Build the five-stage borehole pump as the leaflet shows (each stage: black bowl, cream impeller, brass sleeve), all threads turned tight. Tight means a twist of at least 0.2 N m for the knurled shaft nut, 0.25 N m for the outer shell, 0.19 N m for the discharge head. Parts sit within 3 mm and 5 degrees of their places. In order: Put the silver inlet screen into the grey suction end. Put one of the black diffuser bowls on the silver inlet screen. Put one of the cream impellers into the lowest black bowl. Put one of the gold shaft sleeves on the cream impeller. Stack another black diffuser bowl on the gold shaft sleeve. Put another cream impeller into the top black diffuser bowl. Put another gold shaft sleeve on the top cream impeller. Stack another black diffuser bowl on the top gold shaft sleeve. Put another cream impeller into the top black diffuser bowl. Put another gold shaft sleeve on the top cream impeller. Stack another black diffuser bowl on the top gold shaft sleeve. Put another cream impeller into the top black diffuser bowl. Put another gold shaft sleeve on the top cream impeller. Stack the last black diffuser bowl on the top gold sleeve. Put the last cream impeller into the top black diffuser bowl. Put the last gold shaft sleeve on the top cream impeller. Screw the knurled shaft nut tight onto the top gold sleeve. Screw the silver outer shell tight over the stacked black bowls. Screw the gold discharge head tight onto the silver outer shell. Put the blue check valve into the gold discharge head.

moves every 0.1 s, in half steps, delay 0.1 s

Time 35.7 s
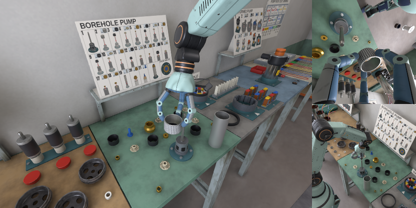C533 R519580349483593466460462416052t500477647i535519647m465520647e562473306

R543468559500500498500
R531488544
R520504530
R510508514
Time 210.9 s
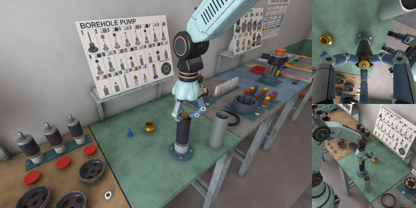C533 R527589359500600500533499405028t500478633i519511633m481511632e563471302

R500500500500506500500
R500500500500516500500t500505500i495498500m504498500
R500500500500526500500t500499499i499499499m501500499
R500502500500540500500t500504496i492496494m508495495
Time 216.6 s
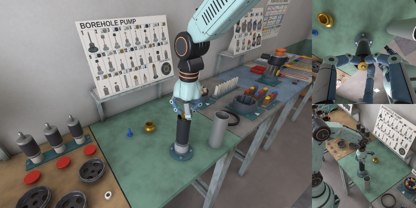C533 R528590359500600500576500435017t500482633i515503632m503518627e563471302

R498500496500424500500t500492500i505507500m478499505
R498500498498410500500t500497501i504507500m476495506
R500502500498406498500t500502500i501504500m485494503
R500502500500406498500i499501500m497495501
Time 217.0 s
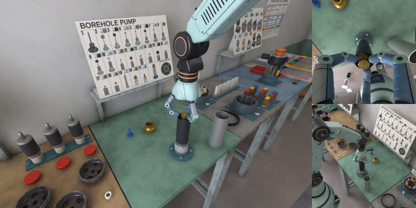C533 R527589359500600500599500484033t500474633i521510632m482517631e563471301

R500500500500404500500m503497501
R500498500500410500500m504498500
R500500500500446500500
hold
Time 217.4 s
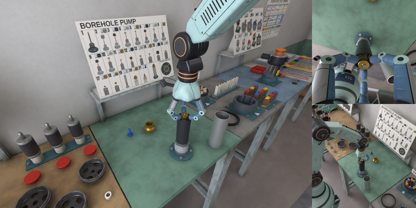C533 R527590359501600501583499556030t500477632i520511632m480511633e563471301

hold
hold
R500500500500502500500t500504500i496498500m504498500
R500500500500506500500
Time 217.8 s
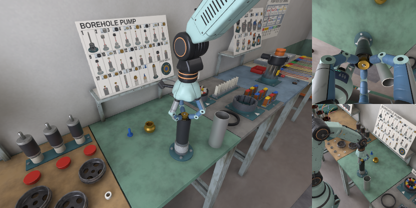C533 R527590359501600500582499558028t500478632i519511632m481511632e563471301

R500500500500514500500t500504500m504498500
R500500500500524500500t500501500i496498500m501500500
R500500500500538500500t500501499i497498499m503498498
R500500500500544500500t500506495i490494493m511493492
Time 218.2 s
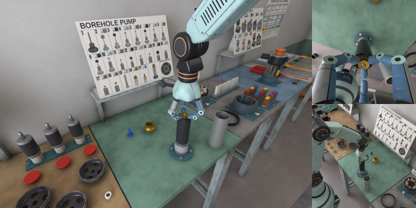C533 R527590359501600500591499542022t500481633i516509633m484511633e563471301

R500500500500530500500t500512492i484491488m517488487
Rt500513491i483491486m517487485
Ri483492487m515487487
Rm514486487
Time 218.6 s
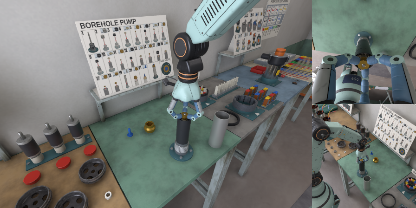C533 R527590359501600500596499529018t500482631i515507631m487511631e563471302

R498498500500504500500
R498498500500524500500
R498498500500546500500
R498498502500556500500i483494488m513484488
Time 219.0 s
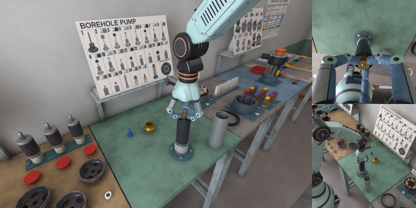C533 R527590358501600500598499517019t500482631i515506631m488512631e562471302

R500498502500554500500
R500498500502536500500t500512493i482496488m511481487
hold
R498496500500502500500i482499488m511480486
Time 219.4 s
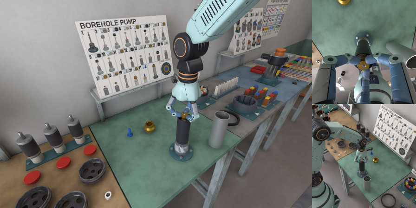C533 R527590359501600500599499487018t500483631i515503631m487512632e562471302

hold
Ri481500488
R500496500500504500500
R500498500500520500500
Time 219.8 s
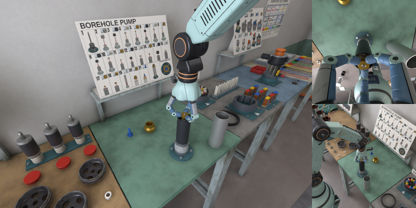C533 R527590359501600499599499486018t500483631i515504631m486510632e562471302

R500498500502540500500i480501488m513482486
R500496500502554500500
R500496498500562500500
R500498498500564500500i479504488m511479486
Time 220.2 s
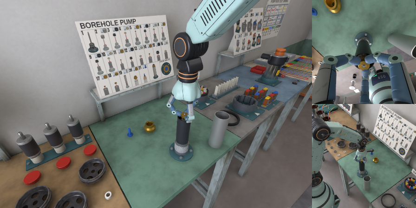C533 R527590359501600500590499457018t500483631i516502631m487512632e562471302

R500498500500560500500
R500498498502540500500i479507488m510476485
hold
Ri479510488m509474485
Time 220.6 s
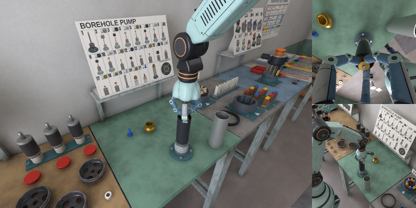C533 R527590359501600500570499429018t500483631i515500630m488514632e562471302

hold
R498496498500502500500t500508495i484507492m509480489
Rt500503498i495501497m504494497
R498496496500498500500t500499500i501500500m499500500
R500498496500486500500t500497500i502502500m497501500
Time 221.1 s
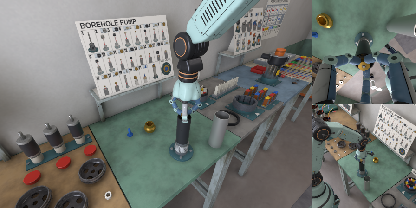C533 R527590359500600499570499429019t500483631i516500631m488515632e562472302

R500498498502474500500t500496500i502503500m496501500
R500498498502460498500
R500500498500446498500t500499500m499500500
R500500500500428500500i500502499
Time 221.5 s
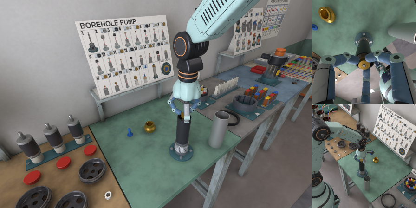C533 R527590359501600500582499443026t500479631i519501631m485517632e563471301

R500500500500412500500i500501499
R500500500500408500500
R500500500498406500500
R500500500500408500500i500499500
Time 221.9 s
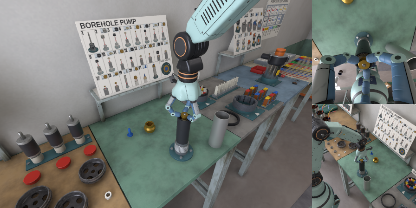C533 R527590359501600500600499502026t500479631i520503631m485516632e563471301

R500502500500416500500
R500500500500448500500t500499500i501504501m498498500
R500500500500480500500t500499501i500506502m497496501
Ri500507502
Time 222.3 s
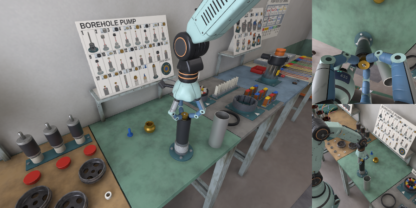C533 R527590359500600500582500557026t500479631i520503631m484516632e563471301

Rm498497500
Rt500505501i495500501m503495500
R500500502500502500500i495499500
R500500502500510500500t500505500i495498500m504497500
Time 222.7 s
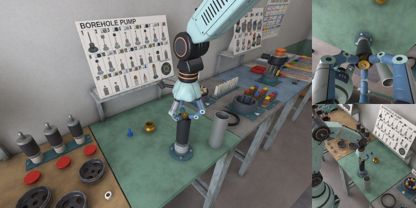C533 R527590358500600500581500558026t500479632i519510633m482511632e563471301

R500500500500536500500t500500499i499500499m501500499
R500500500500558500500t500505496i492496495m508496495
R500500500500544500500t500510493i485493489m514491489
Rt500514491i480491485m518487485
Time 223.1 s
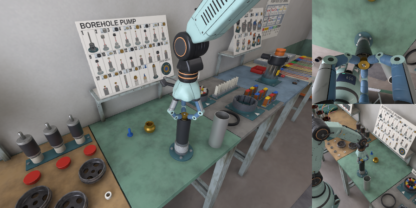C533 R527590359500600500593500537021t500482632i516508633m484511633e563471301

hold
hold
Rt500512492m515486486
Ri481493486
R500496498
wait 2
